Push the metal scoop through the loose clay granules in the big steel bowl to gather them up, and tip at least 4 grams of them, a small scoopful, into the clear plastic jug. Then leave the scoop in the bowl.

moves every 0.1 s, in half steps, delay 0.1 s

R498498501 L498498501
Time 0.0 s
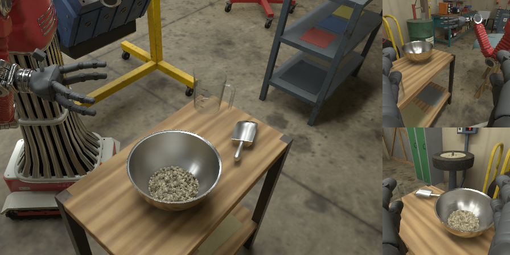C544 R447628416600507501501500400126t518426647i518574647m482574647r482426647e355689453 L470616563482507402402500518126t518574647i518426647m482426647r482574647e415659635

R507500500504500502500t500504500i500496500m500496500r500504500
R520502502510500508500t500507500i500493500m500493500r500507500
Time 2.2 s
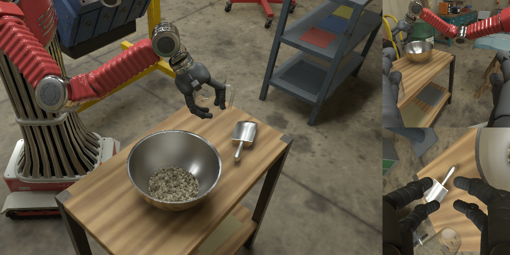C544 R525654430556582487419551471028t518475646i518519645m482519645r482481645e418646429 L470616563482507402402500518126t518574647i518426647m482426647r482574647e415659635

R576540527520542502500e561458548
R572540528519542501500e556456553
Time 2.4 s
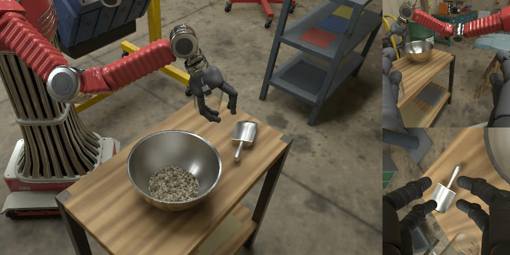C544 R533658432551584485414550487032t518474646i518523646m482523646r482477646e425641433 L470616563482507402402500518126t518574647i518426647m482426647r482574647e415659635

R558536524516536500500e546460547
R542524520511526498500e537466539
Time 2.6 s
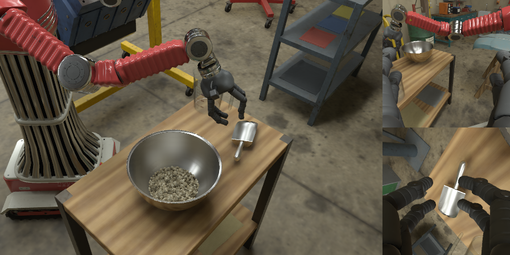C544 R541664434548586482413549507033t518475646i518524647m482524647r482476647e434634441 L470616563482507402402500518126t518574647i518426647m482426647r482574647e415659635

R526514513506514499500e521478525
R511504507503506498500
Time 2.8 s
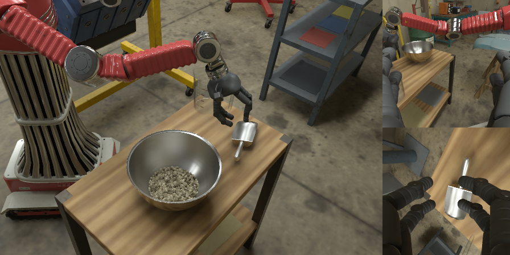C544 R544666436547586481414549513033t518475646i518524647m482524647r482476647e436631444 L470616563482507402402500518126t518574647i518426647m482426647r482574647e415659635

hold
hold
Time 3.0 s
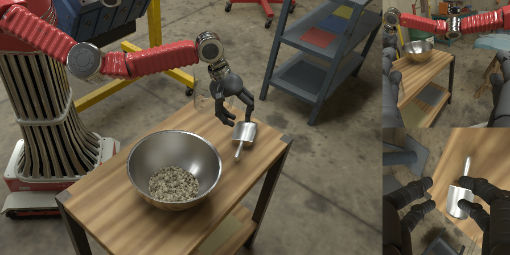C544 R545666436547586481414550515033t518475646i518524647m482524647r482476647e436631444 L470616563482507402402500518126t518574647i518426647m482426647r482574647e415659635

R498496501
hold
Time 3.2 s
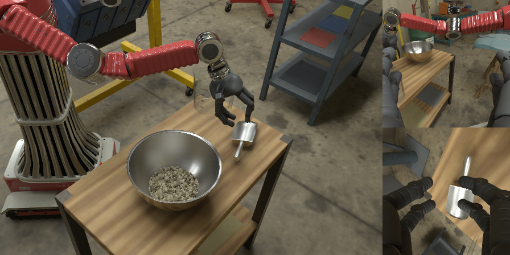C544 R545666436547586481414550514033t518475646i518524647m482524647r482476647e436631444 L470616563482507402402500518126t518574647i518426647m482426647r482574647e415659635

hold
R498494501
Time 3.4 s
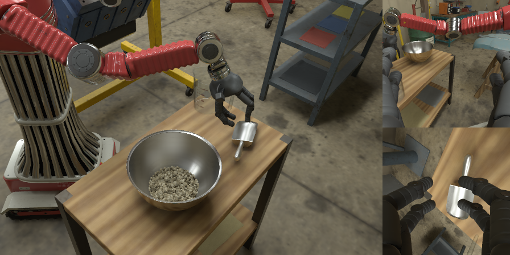C544 R545666436547586481414550514033t518475646i518524647m482524647r482476647e436631444 L470616563482507402402500518126t518574647i518426647m482426647r482574647e415659635

R498492501
hold
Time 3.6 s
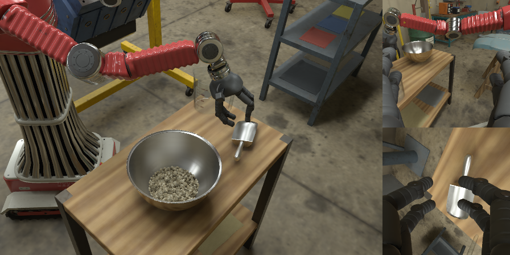C544 R545666436547586481414550514033t518475646i518524647m482524647r482476647e436631444 L470616563482507402402500518126t518574647i518426647m482426647r482574647e415659635

hold
hold
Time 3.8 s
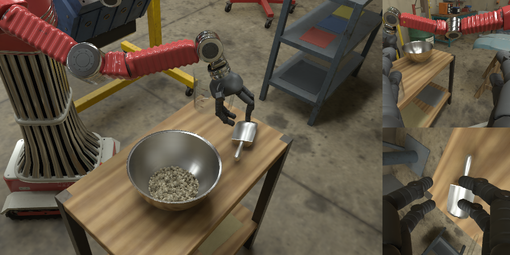C544 R545665436547586481414550514033t518475646i518524647m482524647r482476647e436631444 L470616563482507402402500518126t518574647i518426647m482426647r482574647e415659635

R498504501 L498504501
R498516501e498510489 L498516501e498516508
